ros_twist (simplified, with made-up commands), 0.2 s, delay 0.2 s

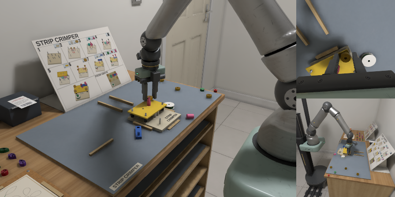R 539 -88 62, 0 0 -100, -37 -93 0, 33. Base. Camera 23 670 486, 51 -74 -43, -82 -57 1

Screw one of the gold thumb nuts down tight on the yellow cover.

twist: {linear: {x: 0.000, y: 0.000, z: 0.000}, angular: {x: 0.04, y: 0.01, z: 2.24}}
gripper: {position: 0.033}
cmd_vel: {linear: {x: 0.000, y: 0.000}, angular: {z: 0.00}}
